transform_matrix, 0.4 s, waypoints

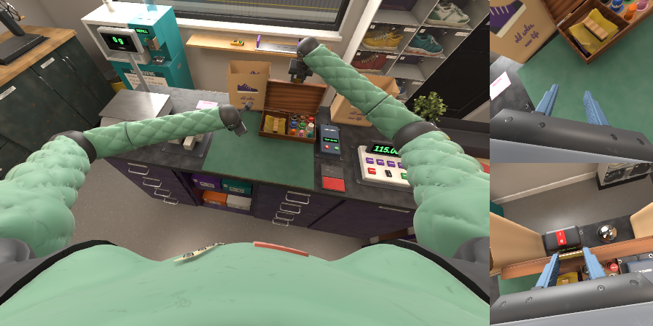R 984 -272 1121, 44 -8 -90, -19 -98 0, 44. L 747 12 1026, 52 -24 -82, -80 -48 -37, 48. Base. Head 0 58. Camera 137 -1 1680, 52 0 -85, 0 -100 0
right matrix: 0.879 -0.192 0.436 0.984 -0.173 -0.981 -0.083 -0.272 0.444 -0.002 -0.896 1.121; gripper: 0.044
left matrix: 0.305 -0.798 0.519 0.747 -0.845 -0.478 -0.238 0.012 0.438 -0.366 -0.821 1.026; gripper: 0.048
base: 0.000 0.000 0.000
head: -0.002 1.010

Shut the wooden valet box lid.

right matrix: 0.860 -0.199 0.469 0.954 -0.176 -0.980 -0.093 -0.267 0.479 -0.003 -0.878 1.124; gripper: 0.041
left matrix: 0.305 -0.798 0.519 0.747 -0.845 -0.478 -0.238 0.012 0.439 -0.366 -0.821 1.026
